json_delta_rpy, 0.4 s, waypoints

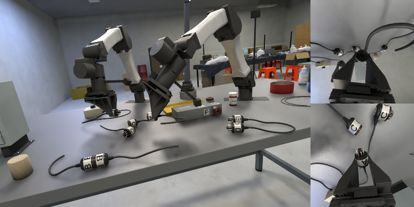R 459 -213 65, 14 6 -99, 98 16 15, 31. L 499 -10 72, 39 -58 -72, 92 24 30, 31. Camera 977 197 250, -89 -38 -26, -36 92 -12

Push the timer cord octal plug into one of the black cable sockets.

{"right": {"position": {"x": -3.2, "y": 20.6, "z": 9.1}, "rotation": {"roll": 2.2, "pitch": 3.3, "yaw": -3.9}, "grip": 0.28}, "left": {"position": {"x": -35.1, "y": -31.8, "z": 17.9}, "rotation": {"roll": 9.3, "pitch": -20.7, "yaw": -11.3}, "grip": 0.27}}
